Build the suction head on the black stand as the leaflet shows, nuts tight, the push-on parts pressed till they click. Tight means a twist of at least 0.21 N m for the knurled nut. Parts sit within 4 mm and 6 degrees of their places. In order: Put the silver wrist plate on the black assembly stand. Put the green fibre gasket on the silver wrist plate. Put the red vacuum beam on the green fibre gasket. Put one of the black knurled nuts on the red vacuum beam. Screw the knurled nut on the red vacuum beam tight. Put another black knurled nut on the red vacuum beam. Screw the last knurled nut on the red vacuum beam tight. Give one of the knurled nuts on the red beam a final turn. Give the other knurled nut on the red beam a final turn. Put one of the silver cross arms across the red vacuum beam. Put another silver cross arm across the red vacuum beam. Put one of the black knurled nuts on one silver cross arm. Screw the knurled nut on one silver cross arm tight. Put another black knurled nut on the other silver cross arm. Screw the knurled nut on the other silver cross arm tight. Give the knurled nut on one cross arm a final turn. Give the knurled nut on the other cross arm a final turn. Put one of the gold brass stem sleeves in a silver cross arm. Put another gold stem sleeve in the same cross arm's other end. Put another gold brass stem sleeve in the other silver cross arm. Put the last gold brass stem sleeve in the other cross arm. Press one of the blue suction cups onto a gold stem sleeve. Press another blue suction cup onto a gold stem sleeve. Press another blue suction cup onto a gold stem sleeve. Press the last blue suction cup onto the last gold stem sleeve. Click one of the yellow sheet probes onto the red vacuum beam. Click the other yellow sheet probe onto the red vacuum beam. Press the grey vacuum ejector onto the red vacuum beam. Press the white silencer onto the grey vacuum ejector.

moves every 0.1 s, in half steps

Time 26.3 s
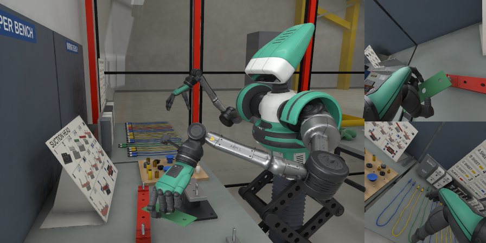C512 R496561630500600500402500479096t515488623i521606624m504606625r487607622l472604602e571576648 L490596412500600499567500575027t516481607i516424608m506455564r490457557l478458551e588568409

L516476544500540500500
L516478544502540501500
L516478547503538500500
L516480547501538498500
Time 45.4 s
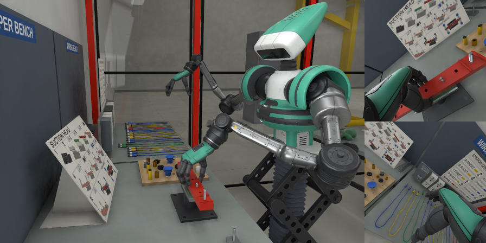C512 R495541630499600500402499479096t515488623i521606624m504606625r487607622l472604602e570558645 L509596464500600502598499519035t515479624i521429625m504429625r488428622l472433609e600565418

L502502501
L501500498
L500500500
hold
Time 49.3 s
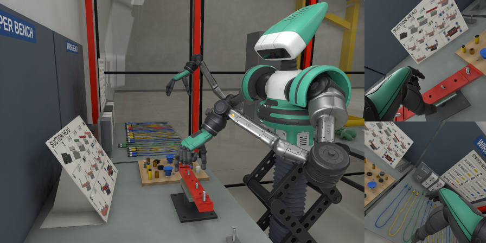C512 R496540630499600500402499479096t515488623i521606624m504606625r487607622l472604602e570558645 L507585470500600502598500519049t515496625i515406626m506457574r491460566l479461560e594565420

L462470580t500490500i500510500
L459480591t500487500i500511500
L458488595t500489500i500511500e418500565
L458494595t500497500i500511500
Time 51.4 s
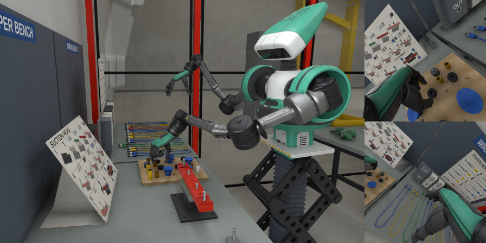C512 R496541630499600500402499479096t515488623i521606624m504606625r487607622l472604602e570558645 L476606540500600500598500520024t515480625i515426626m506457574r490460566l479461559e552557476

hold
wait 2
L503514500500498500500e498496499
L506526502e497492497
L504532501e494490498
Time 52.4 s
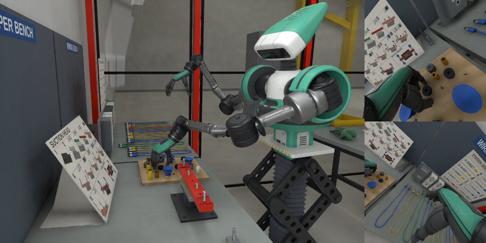C512 R495540630499600500402499479096t515488623i521606624m504606625r487607622l472604602e570558645 L477613540500600500598500521024t515480625i515426626m506457574r490460566l479461559e551555476

hold
Lt500493500i500506500
Li500512500
Lt500493500i500506500
Lt500494500i500506500
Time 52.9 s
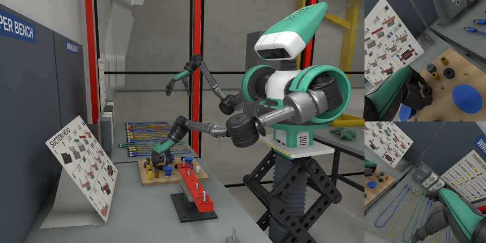C512 R496541630499600500402499479096t515488623i521606624m504606625r487607622l472604602e570558645 L477613540500600500598500521014t515474625i515434626m506457574r490460566l479461559e551555476

Lt500498499i500505499
Lt501494498i501509498m500500499r500500499l500500499
L500496500t501490497i502513496m500500497r500500497l501500497
L501476498i502511497m500500497e492482491
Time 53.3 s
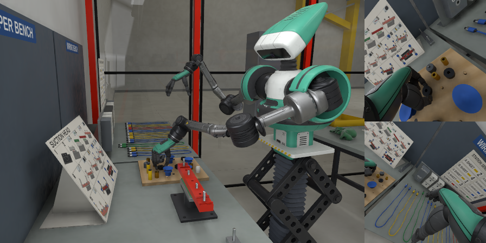C512 R496541630499600500402499479096t515488623i521606624m504606625r487607622l472604602e570558645 L477613540500600500598500521012t515473624i515435626m506457573r490460565l478461559e551555476

L504450493t501489497i502511497m500500497r500500497l501499497e487464479
L511426478m500500497r500500497e487460459
L516412461500500500500m500500497r500500497l500500498e493464442
L524414442m500500497r500500497l500500498e501470426
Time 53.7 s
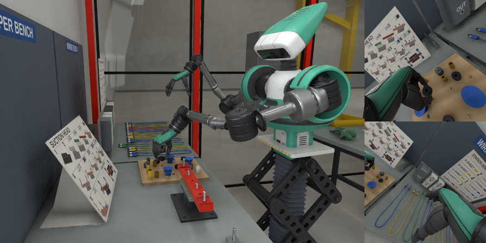C512 R496541630499600500402499479096t515488623i521606624m504606625r487607622l472604602e570558645 L479599536499600500598500521012t515473624i516436626m506457569r490460561l479460555e549548468

L531422427e510474418
L536436415m500500497r500499497l500499498e523488413
L538446410e530496413
L539454405e537494411
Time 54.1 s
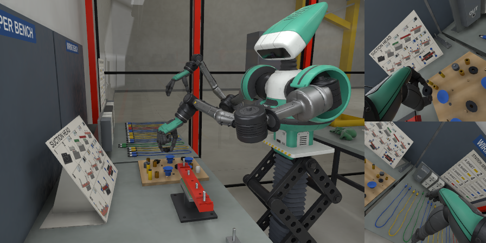C512 R496541630499600500402499479096t515488623i521606624m504606625r487607622l472604602e570558645 L485585519499600500598501521012t515473624i516436626m506457565r490459558l478459552e553544450

L540460401m500499498r500499499l500499499e544490409
L540468398e552488411
L543474398e560488415
L543478398m500499499r500499499l500500499e569490419
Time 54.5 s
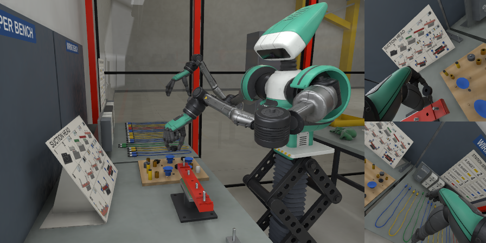C512 R495541630499600500402499479096t515488623i521606624m504606625r487607622l472604602e570558645 L492579501499600500598501521012t515473624i516436626m506456563r490459557l478458552e563542431

L544486396e576488423
L542492395
L542496395
L542504395
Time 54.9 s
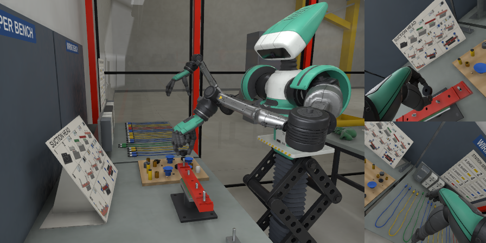C512 R496541630499600500402499479096t515488623i521606624m504606625r487607622l472604602e570558645 L502576476500600500598500521013t515473624i516436626m506455563r490458556l478459551e581540415

L543512398
L540524404
L537536411
L525542438
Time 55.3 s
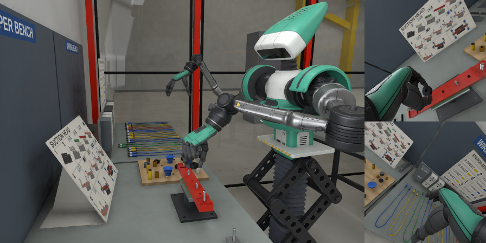C512 R496540630499600500402499479096t515488623i521606624m504606625r487607622l472604602e570558645 L510581456500600500598500521013t515473624i516436626m506455563r490458556l478459551e601536406

L514542465
L504526485
L501510496
hold
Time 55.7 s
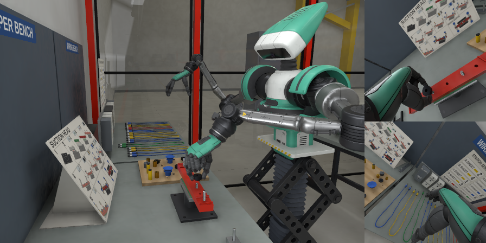C512 R495541630499600500402499479096t515488623i521606624m504606625r487607622l472604602e570557645 L512587451500600500598500521013t515473624i516436626m506455563r490458556l478459551e606536405

hold
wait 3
L500500500
L498504499
L498508499500500503500
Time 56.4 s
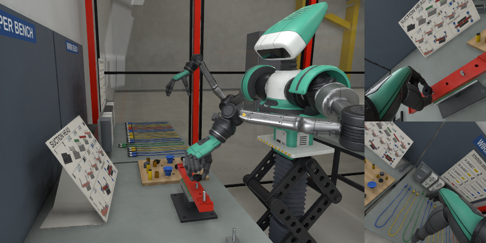C512 R496541630499600500402499479096t515488623i521606624m504606625r487607622l472604602e570557645 L512587451500600500598500521013t515473624i516436626m506455563r490458556l478459551e605536405

L500508500
L500506500
L500504500
L500504500
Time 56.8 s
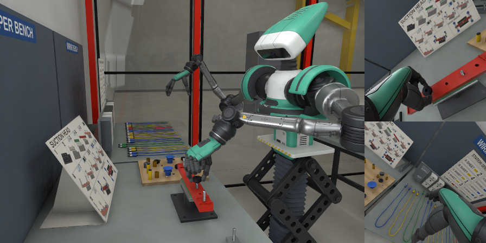C512 R496541630499600500402499479096t515488623i521606624m504606625r487607622l472604602e570557645 L512589451499600500598501521013t515473624i516436626m506455563r490458556l478459551e606537405

L500504500
L500506500
L500508500
L502508501
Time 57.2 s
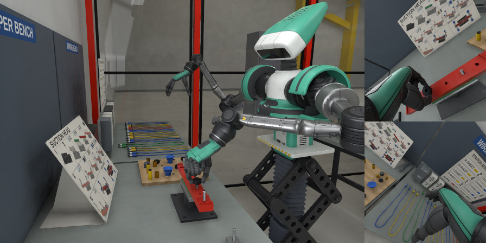C512 R496541630499600500402499479096t515488623i521606624m504606625r487607622l472604602e570557645 L512590451499600500598501521013t515473624i516436626m506455563r490458556l478459551e606537405

L502508501
L500508500
L500506500
L500504500
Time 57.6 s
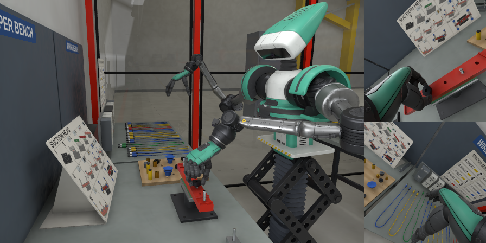C512 R496541630499600500402499479096t515488623i521606624m504606625r487607622l472604602e570557645 L512592451499600500598501521013t515473624i516436626m506455563r490458556l478459551e606538405

L502504501
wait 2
Lt501490498i501510498m500500501r500500501
Lt500501500i500500499m500500502l500500501
Lt500505500i500496500r500501502l500501502
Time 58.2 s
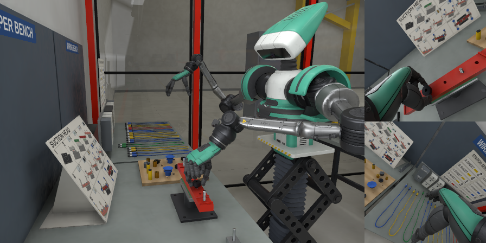C512 R496541630499600500402499479096t515488623i521606624m504606625r487607622l472604602e570557645 L512592451499600500598501521014t515473624i515434626m506455564r490458557l478459551e606538405

Li500496500m500500503r500501502
Lt501503500r500501502l501501502
Lt502501500i499499500m500500502r500500502
Lm500500502r500500502l501500502
Lt501497500i500503500
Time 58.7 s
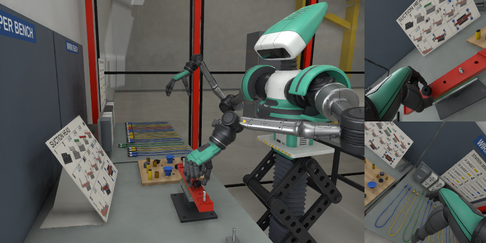C512 R496541630499600500402499479096t515488623i521606624m504606625r487607622l472604602e570557645 L512592451499600500598501521019t517477624i515431626m506455567r490459560l479460554e606538405

Lt500492499i501509499r500500501l500500501
Lt500487498i502514498m500500501r500500501
Lt497487497i502514497
L500500500
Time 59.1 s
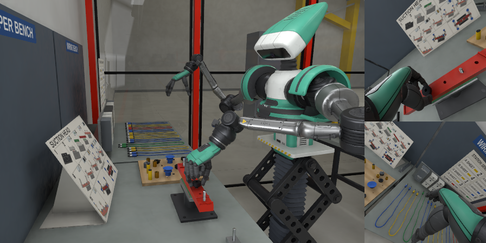C512 R496541630499600500402499479096t515488623i521606624m504606625r487607622l472604602e570557645 L512592451499600500598501521012t516472624i515435626m506455568r490459561l478460555e606538405

Lt497488497i503513496m500500501l500500501
Lt497488497i504513496r500500501
Lt496487497i505514496
Lt496486497i504514496
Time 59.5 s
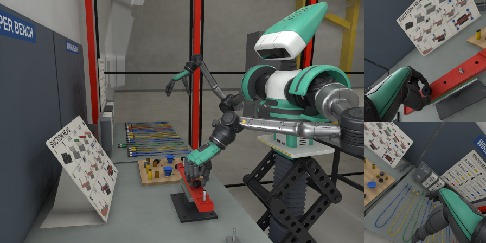C512 R496541630499600500402499479096t515488623i521606624m504606625r487607622l472604602e570557645 L512592451499600500598501521012t512472624i520436626m506455569r490459562l478460556e606538405

Lt496484498i503515496
Lt498484498i502515496
Lt500484498i500515496
Lt496496500i503503500
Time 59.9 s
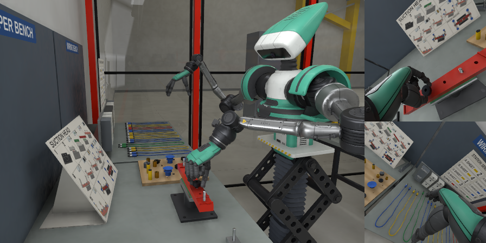C512 R496541630499600500402499479096t515488623i521606624m504606625r487607622l472604602e570557645 L512592451499600500598501521005t502468624i528441626m506455569r490459562l478460556e606538405

Lt496499500i503500500
Lt495500500i504498500
Lt499502500i502497500
Lt506506500i496494500
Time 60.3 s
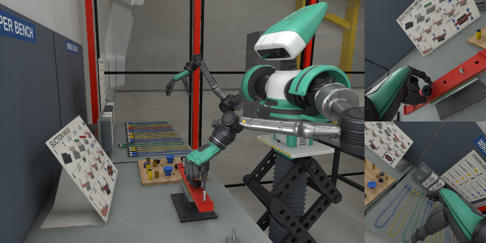C512 R495541630499600500402499479096t515488623i521606624m504606625r487607622l472604602e570557645 L512592451499600500598501521007t498469624i532438626m506455569r490459562l478460556e606538405

Lt513508500i488492500
Lt516507500i484494500
Lt512503499i488498499
Lt506496499i495505499
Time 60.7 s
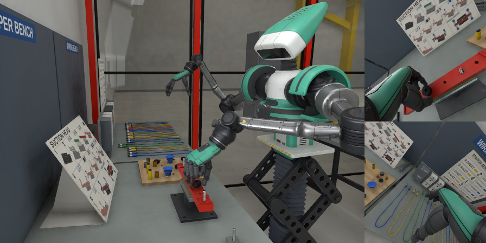C512 R496541630499600500402499479096t515488623i521606624m504606625r487607622l472604602e570557645 L512592451499600500598501521018t514476624i516432626m506455569r490459562l478460556e606538405

Lt502489498i500511498
Lt501486497i502514497
Lt498488497i502514497
Lt497488497
Lt497487497i504513496
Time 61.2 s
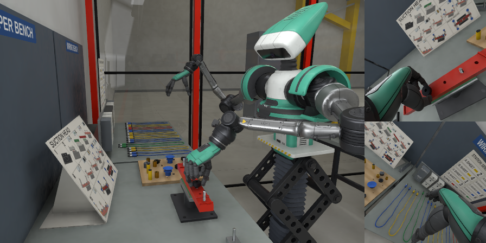C512 R496541630499600500402499479096t515488623i521606624m504606625r487607622l472604602e570557645 L512592451499600500598501521013t514473624i515435626m507455569r490459562l478460556e606538405

Lt497486497i505514496
Lt496485497i505514496
Lt496484497i504515496
Lt497483497i502516496
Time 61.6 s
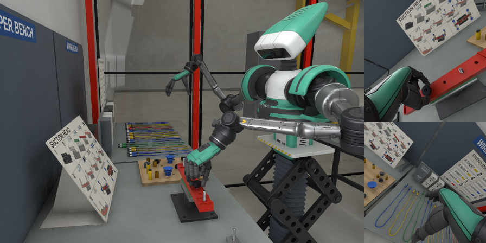C512 R496541630499600500402499479096t515488623i521606624m504606625r487607622l472604602e570557645 L512592451499600500598501521009t506471624i525437626m506455569r490459562l478460556e606538405

Lt499484498i501516496
Lt502484498
Lt497497500i503502500
Lt496501500i504498500
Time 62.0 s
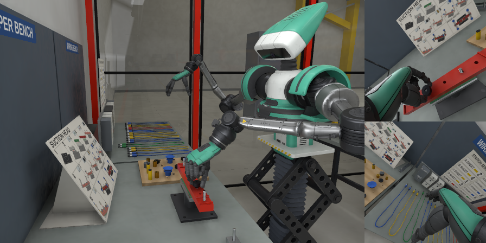C512 R496541630499600500402499479096t515488623i521606624m504606625r487607622l472604602e570557645 L512592451499600500598501521004t500467624i530441626m506455569r490459562l478460556e606538405

hold
Lt501505500i498495500
Lt509508500i490492500
Lt515508500i485492500
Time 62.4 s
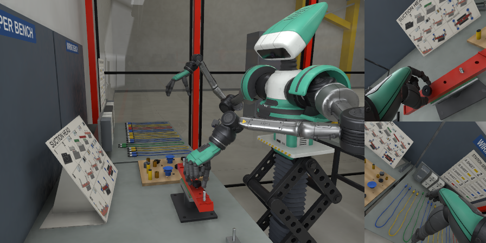C512 R496541630499600500402499479096t515488623i521606624m504606625r487607622l472604602e570557645 L512592451499600500598501521014t505473624i525434626m506455569r490459562l478460556e606538405

Lt515505500i486495500
Lt509499499i492502499
Lt504491498i498510498
Lt501486497i501515497
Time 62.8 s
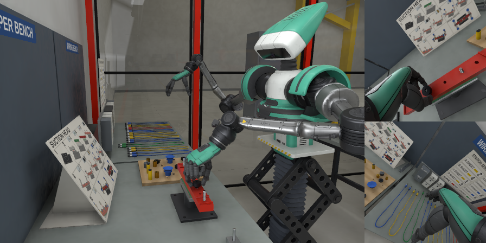C512 R496541630499600500402499479096t515488623i521606624m504606625r487607622l472604602e570557645 L512592451499600500598501521013t516473624i515434625m507455569r490459562l478460556e606538405

Lt498488498i502514498
Lt497489498i502513497
Lt496488497i503513496
Li505513496
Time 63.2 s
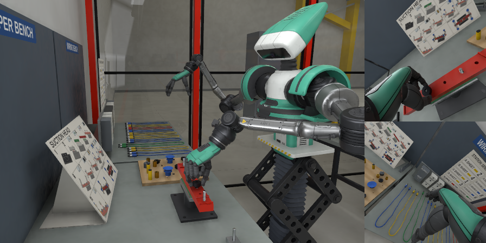C512 R496541630499600500402499479096t515488623i521606624m504606625r487607622l472604602e570557645 L512592451499600500598501521012t513472624i516435626m507455569r490459562l478460556e606538405

Lt496486497i505514496
L501500498t497485497i505514496
Lt497485498i503515496
Lt499484498i502515496
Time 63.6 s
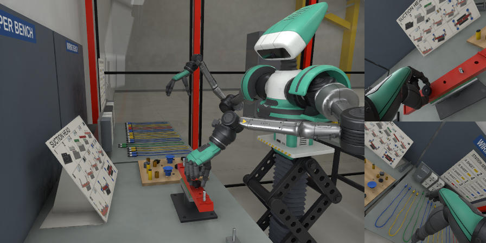C512 R496541630499600500402499479096t515488623i521606624m504606625r487607622l472604602e570557645 L512592451499600500598501521007t505469624i525439626m506455569r490459562l478460556e606538405

Li500515496
Lt497497500i503503500
Lt496500500i503499500
Lt496502500i504498500
